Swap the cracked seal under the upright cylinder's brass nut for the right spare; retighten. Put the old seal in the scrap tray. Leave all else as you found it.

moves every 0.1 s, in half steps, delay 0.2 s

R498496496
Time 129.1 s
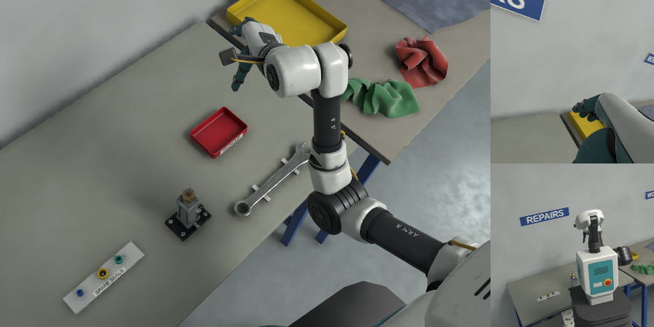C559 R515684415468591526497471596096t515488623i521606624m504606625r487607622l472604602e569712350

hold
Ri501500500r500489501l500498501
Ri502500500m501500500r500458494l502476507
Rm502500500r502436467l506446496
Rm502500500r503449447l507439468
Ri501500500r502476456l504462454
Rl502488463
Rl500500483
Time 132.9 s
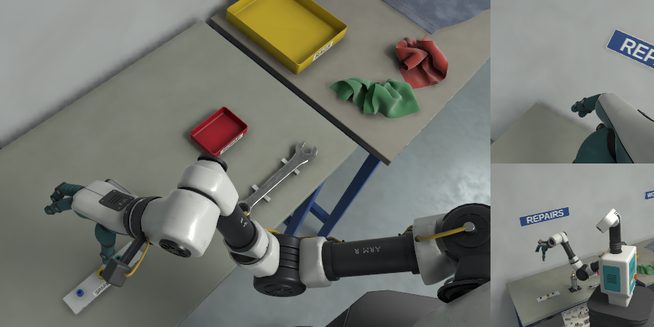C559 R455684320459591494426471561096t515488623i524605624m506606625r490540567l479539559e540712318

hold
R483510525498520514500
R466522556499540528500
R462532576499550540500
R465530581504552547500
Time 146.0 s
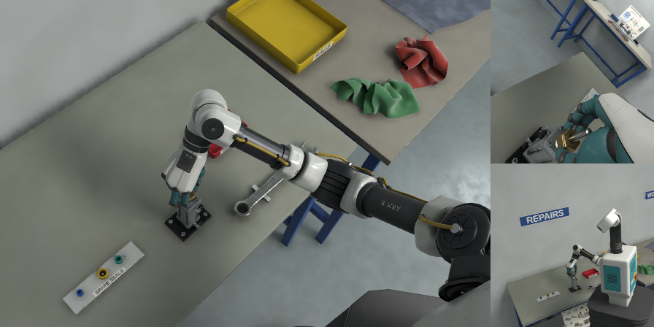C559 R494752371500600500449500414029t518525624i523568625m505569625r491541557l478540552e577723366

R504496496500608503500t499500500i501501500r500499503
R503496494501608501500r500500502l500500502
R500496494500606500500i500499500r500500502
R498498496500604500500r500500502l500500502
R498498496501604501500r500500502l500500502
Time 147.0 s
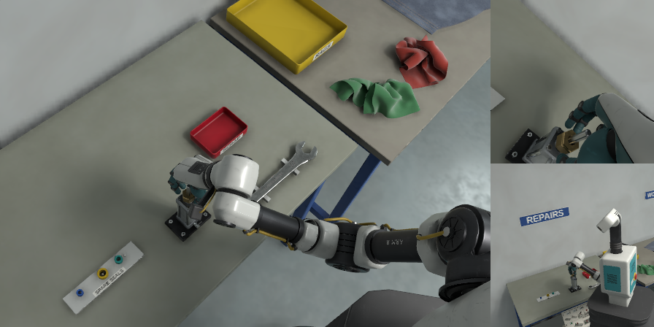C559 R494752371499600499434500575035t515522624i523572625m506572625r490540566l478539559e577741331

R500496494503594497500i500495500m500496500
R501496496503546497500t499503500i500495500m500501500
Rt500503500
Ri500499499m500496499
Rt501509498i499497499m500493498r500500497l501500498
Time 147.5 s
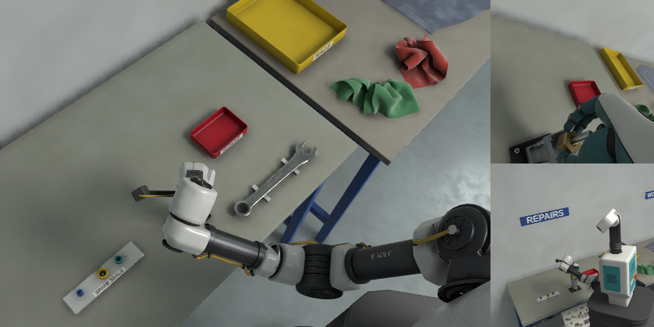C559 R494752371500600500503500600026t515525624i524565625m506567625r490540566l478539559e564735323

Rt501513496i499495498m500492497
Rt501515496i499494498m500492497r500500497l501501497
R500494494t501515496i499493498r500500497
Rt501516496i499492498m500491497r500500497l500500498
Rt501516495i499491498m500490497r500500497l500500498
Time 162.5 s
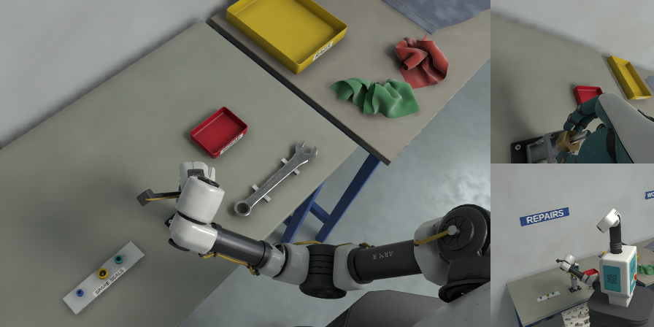C559 R494751371499600500500500600026t515526624i524566626m506568626r490540566l478539560e564735323

Rt501508498i499493498m500494497r500500498l501500498
Rt501514496i498490497m500491497r500500497
R500496497t501515495i498490497m500491497l501500497
R500496497499472501500i498490497r500500497l501500497
R500496497499426501500t502515496i499490497r500500497
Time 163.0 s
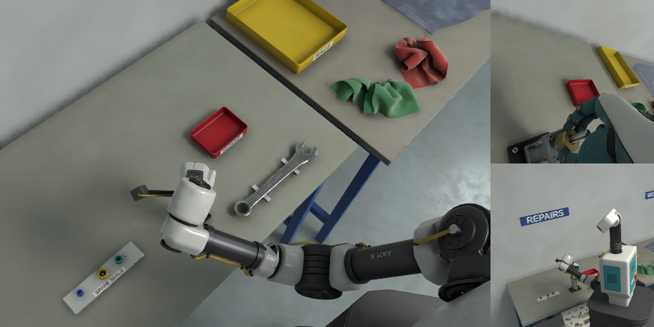C559 R494751371501600500503500600021t515529624i524565625m506565625r490540564l479539557e563735323

R500496497500390500500r500500497l500500498
R501496499500380500500r500500497l500500498
R501496499500382503500
R500496497500388503500m500493498r500501497l500501498
R501496496500394500500
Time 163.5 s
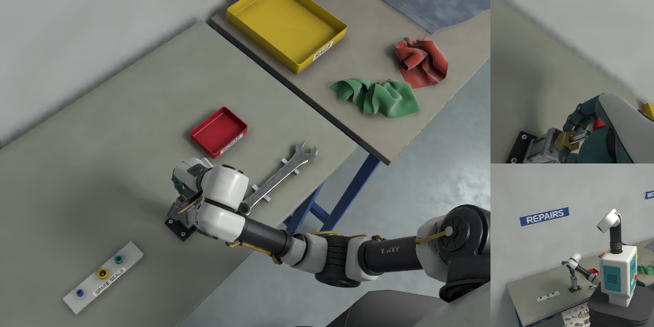C559 R494751371500600500426500567021t515528624i524564625m506565625r490540559l479539554e580741335

R500496497500396500500
R500496497497396500500r499501499l500501499
R500496497497394500500
R500496497497394500500
R500496497499408501500t501510498i499495499m500496499
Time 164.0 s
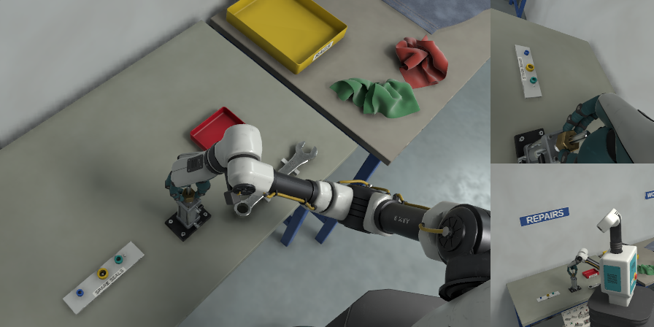C559 R494751371500600501402501478021t515528624i524564625m506564625r490541557l478541552e590731362

R500496497499444501500t500502500i500499500m500499500
Rt500498500i500502500m500502500
Rt499497500i500504500m500504500
R503498497500520500500t500495500i500507500m500507500r500499502l500499501
R503498500500560500500t500495500m500506500r500499504l500500503
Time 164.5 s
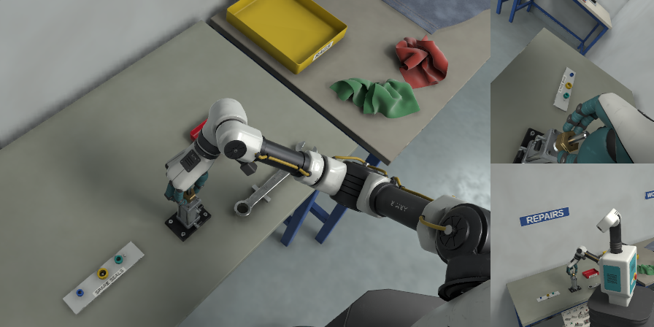C559 R494751371500600500421500439026t515525624i524566625m506566625r490541557l478541552e585725367

R504498498500592500500t500498500l500499504
R501496496500604500500r500501505l500499502
R500496494500606500500l501498503
R498496496501604501500r500501503l501499503
R500498497503604500500r500500502
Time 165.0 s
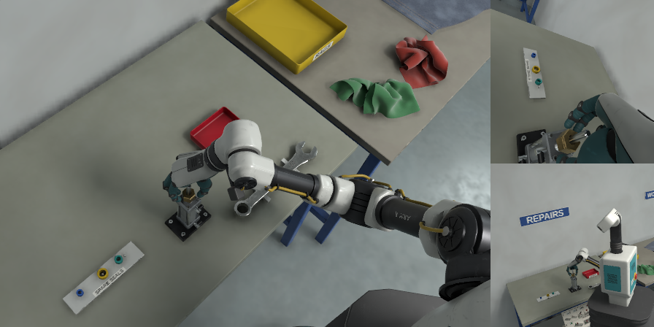C559 R494751371500600499400500508035t515522624i524572625m506572625r490541563l478539556e590735356

R500496497501606499500
R500496497501612499500r500499501l500500502
R501496496501618499500t500505500i499494500m500495500r500499501
R501498496501624499500
R500496497503614497500t500505500i500494500m500495500
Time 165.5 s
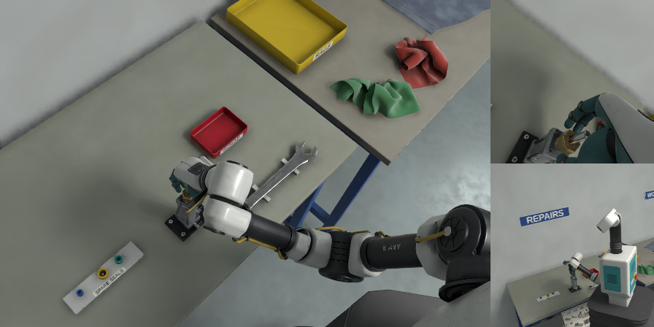C559 R494751371499600499451501587033t515522624i524570626m506571625r490540565l478539559e574740328

R500496497503572497500t500505500i500499500m500495500
R501496496501530499500t500502500i500499500m500499500
R503496497500506500500t501507498i499496499m500497499r500500499l501500499
R503494497500486500500t502513496i499493498m500495497r500500497l501500497
R501496499500442500500t502517495i499491498m500492497
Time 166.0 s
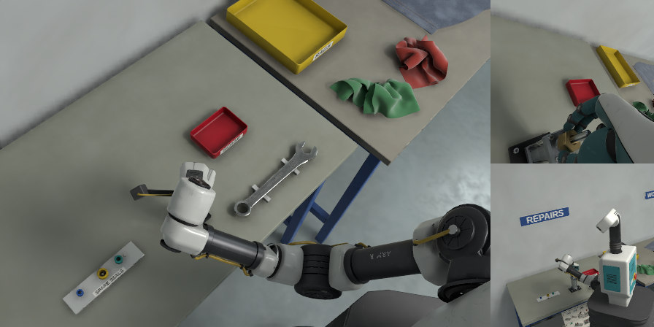C559 R494751371499600500504500600024t514527625i524566626m506567626r490540566l478539560e563735323

R501496499500402500500t501510497i499494498m500495498r500500497l501500497
R501494499500382500500r500500497l501501497
R501496499501382501500t502513497i499493498m500495498
R501494499501388501500t501515496m500494498r500500497l500500498
R501494499500392500500i499492498r500501497l500500498
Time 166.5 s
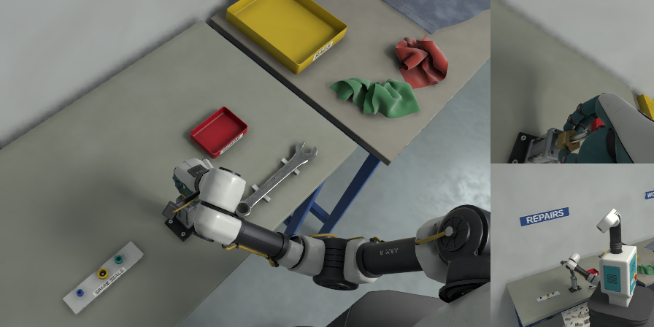C559 R494751371500600500431500573022t515528624i523565625m506565625r490540561l479540555e579741333

R500494497499394501500t501516496i499491498m500493498l500500498
R500496497499394501500t501516495r500501498l500501498
R500496497497396500500
R500496500497396500500r500501498l500501499
R499494499497398500500
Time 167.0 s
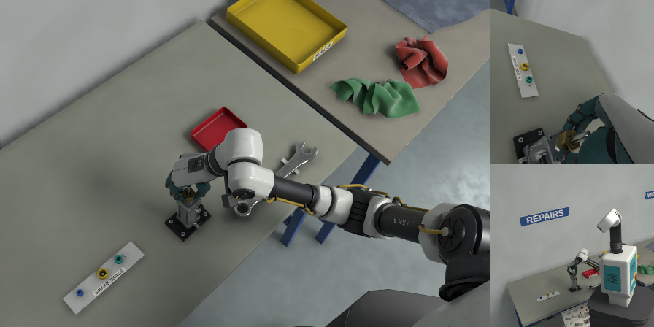C559 R495751371500600501401501486021t515528624i524564626m506565625r490541558l479540552e590732361

R500492497499432501500
R500490497499470501500r499501499l500501499
R501488499
R501488499t501514496i499493497m500496498
Rt501512497i499494498m500497499r500501500
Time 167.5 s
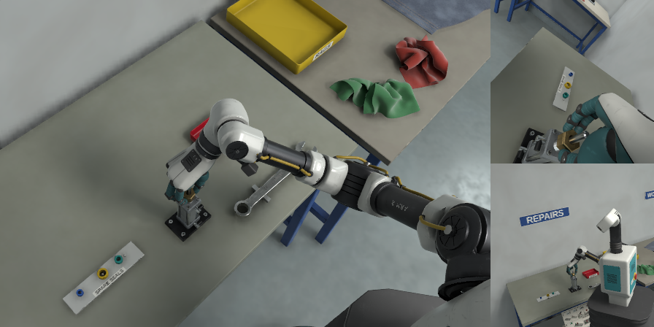C559 R494750371499600500420500440021t515528624i524564626m506565625r490542556l478542551e586725368

hold
hold
R500482497500508500500
R500466497500518500500
R500448497500528500500
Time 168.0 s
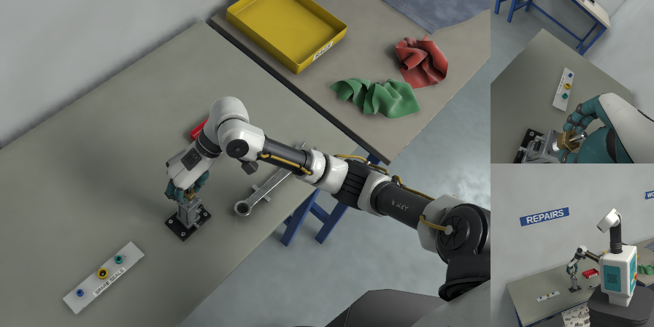C559 R494749371500600500419500442022t515528624i524565625m506565625r490543556l478542551e586725368

R501438496500534500500
R501432496500536500500t502511498
R495438490500536500500t502512497i499493498
R478456467501534499500t502513497i499492498m500496499
R459480441501530499500t502515496i498491498m500495498
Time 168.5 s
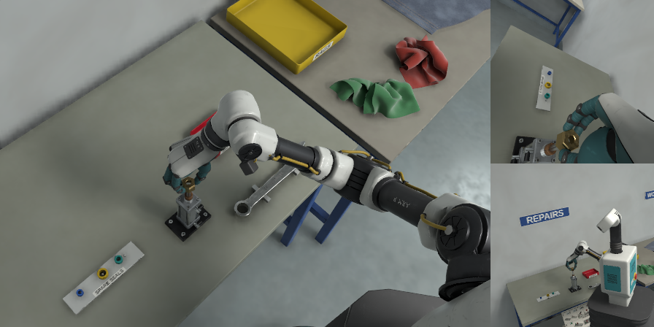C559 R494734371499600500406499467021t515529624i524565625m506565625r490543556l478542551e586723370

R445506424500524500500
R443528420500522500500t502515496i498489497m500494498
R455558433501520499500
R472584453501520499500
R489602477501518499500
